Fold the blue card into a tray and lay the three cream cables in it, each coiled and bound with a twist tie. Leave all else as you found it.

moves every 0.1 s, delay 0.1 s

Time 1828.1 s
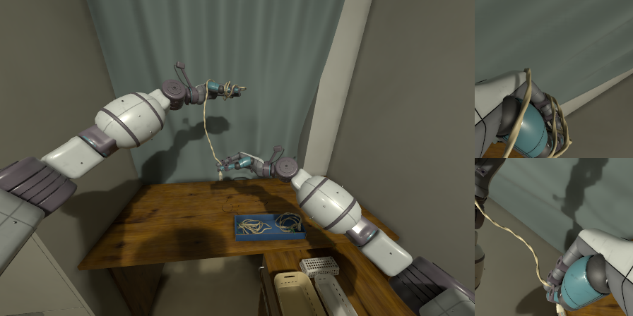C524 R485573394406510466466500594000t519552653i531564655m507562654e610609303 L498503429600504491491501400005t522455652i529428654m506430654e385549320 E500524

R507497556500506500500 L492500448500501500500e462495472
R508489555500508498500 L493511450e463499471
R508482554501511497500 L494518452e466500471
R507471549502512493500 L495524456500501502500
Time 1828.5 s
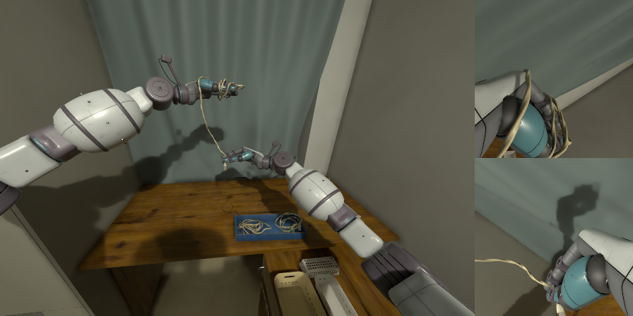C523 R488573418404509472472500596000t519552653i531564655m507562654e599605312 L495503408600503492492501400005t522455652i529428654m506430654e368546308 E500524

R505464543502511489500 L496529460500501504500
R503455537503509482500 L497536466500501506500
R502449531503509477500e500420525 L498541472501501508500
R502443524503508473500e498412521 L497545480501501509500
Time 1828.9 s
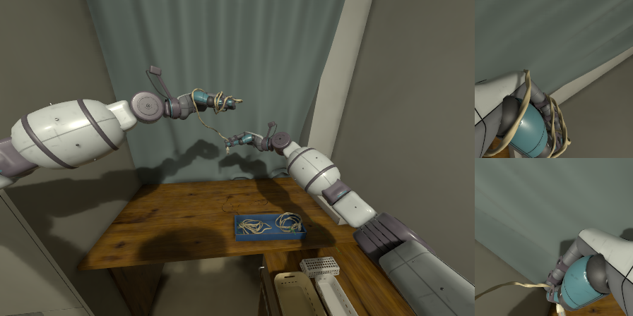C523 R490560436404524485485501599000t519552653i531564655m507562654e595586322 L493515391599508492491500400005t522455652i529428654m506430654e356546296 E500524

R503441516504507471500e492412517 L496546486501501509500
R504441505504504469500e488416511 L495549497500500510500
R505441494503503469500e486420506 L494547506501500510500
R506446485502502472500e488430500 L493542514501500509500
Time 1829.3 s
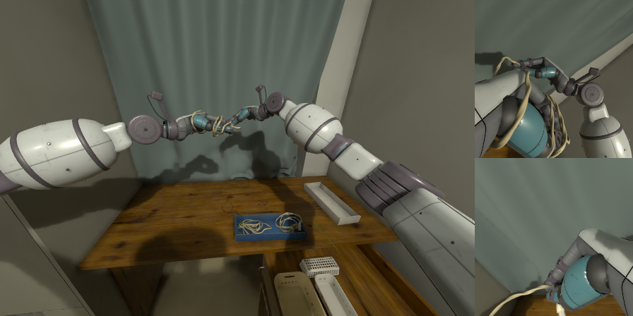C523 R491538444419559494493500600000t519552653i531564655m507562654e592552329 L491535385598520491491501400005t522455652i529428654m506430654e351549290 E500524

R506453479502500475500e489441497 L493537519500500508500
R504464474502499480500e496456495 L496529523500500506500
R501473472501499485500e501469493 L498521526500500504500
R501482471500499490500e507479493 L499516528500500504500
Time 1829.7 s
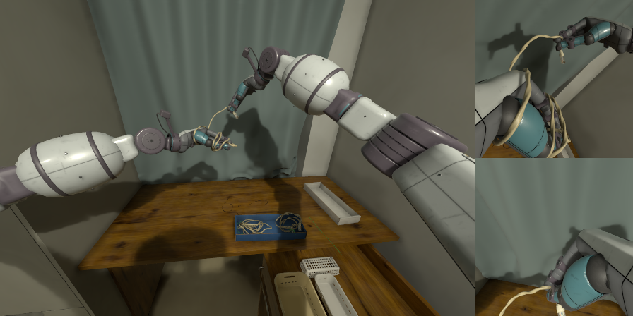C523 R495519435445583497493499600000t519552653i531564655m507562654e588527329 L489551392595531491491500400005t522455652i529428654m506430654e353554292 E500524

R500484470500499492500 L500510528
R497491469500498495500 L503509527
R494495469500497498500 L505503527
R490500470499496502500 L509498527e518499518
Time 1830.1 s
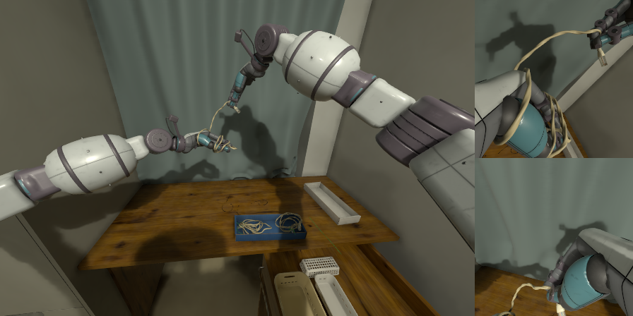C523 R495513423455589497492499600000t519552653i531564655m507562654e592521326 L489557404594534490490500401005t522455652i529428654m506430654e359558299 E500524

R488506472499495505500 L512495526500499499500
R486512475498494508500 L515490524501499498500
R485517478497493510500e514524499 L516489522500499497500
R484521483497492513500e513530500 L517483517500499496500
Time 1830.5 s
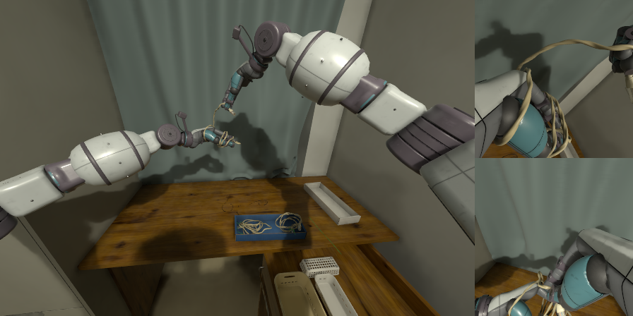C523 R489515411451587494486499599000t519552653i531564655m507562654e598526325 L493555415594533491490500400005t522455652i529428654m506430654e367559307 E500524

R483522488497491514500 L516479512500500496500
R489517494497494510500 L511486506500500497500
R495507498
L500498500
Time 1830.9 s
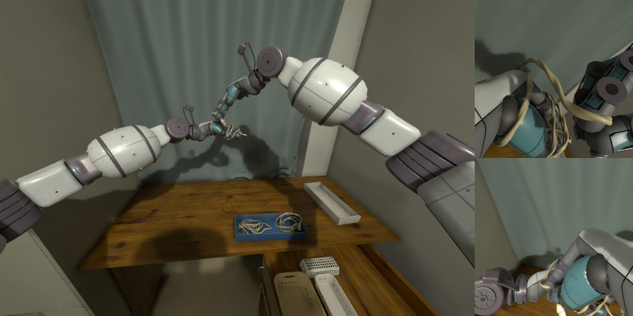C523 R483523405439578486476499597000t519552653i531564655m507562654e602538325 L499548420595528491490501400005t522455652i529428654m506430654e374558312 E500524

R499500499500500501500
hold
L500501500
hold
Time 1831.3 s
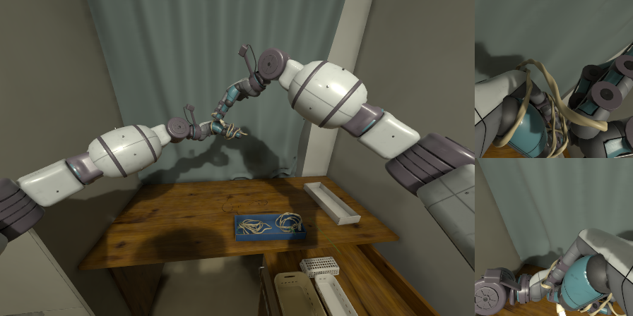C523 R483523405437576485476500597000t519552653i531564655m507562654e603539325 L500548420596528491491501400005t522455652i529428654m506430654e374558312 E500524

hold
hold
hold
R500500500
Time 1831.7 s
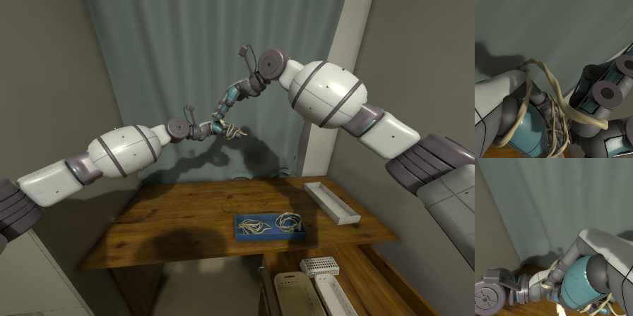C524 R483523405437576485476500597000t519552653i531564655m507562654e602539325 L499548420596528491491501400005t522455652i529428654m506430654e374558312 E500524

hold
hold
hold
hold
R507490505501503494500 L493508495500500502500
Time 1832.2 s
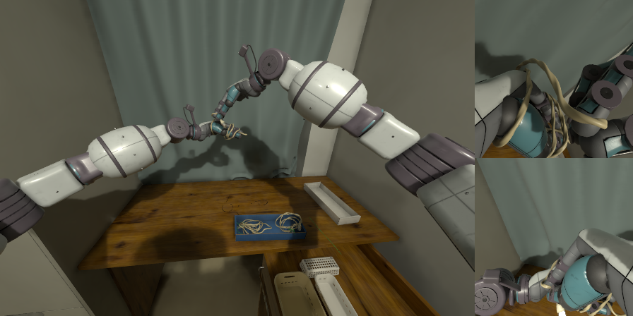C523 R483523405437576485476500597000t519552653i531564655m507562654e602539325 L499548420596528491491501400005t522455652i529428654m506430654e374558312 E500524

R515480511502506489500 L485516489500500504500
R516477516503507488500 L481516482500500504500
R514485521502507490500 L483513478500500503500e479497482
R512490527501506492500 L487509474500500502500e478495481
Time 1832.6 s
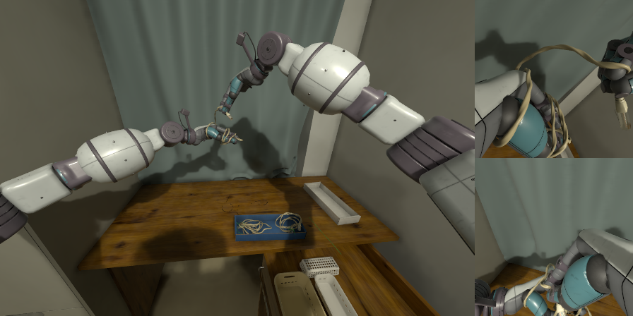C523 R489517411447584491483500599000t519552653i531564655m507562654e600530325 L494553415594532491491500400005t522455652i529428654m506430654e369559308 E500524

R512495533501505495500 L490504472e478494480
R509505540501504501500 L494497466e478492479
R504516544500503507500 L499487462500501498500e479488479
R500529543499502514500 L503476462500501496500e483486482
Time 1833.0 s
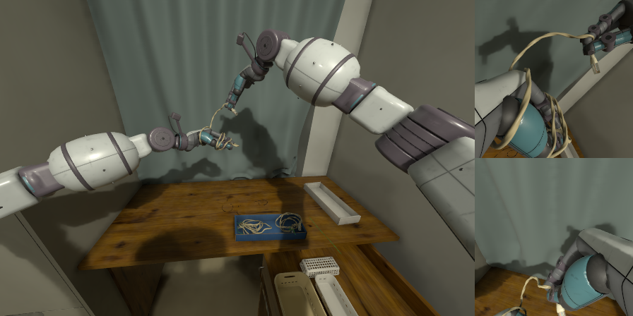C523 R493516425449586495490500599000t519552653i531564655m507562654e593525326 L490553402594532492491501400005t522455652i529428654m506430654e360556299 E500524

R496539537498501520500 L506468467499501494500e489486487
R495550528498500526500 L509460477499501493500
R494556517498499529500e513572499 L512455487499501492500
R495562505497498530500e517580493 L511455498499501491500
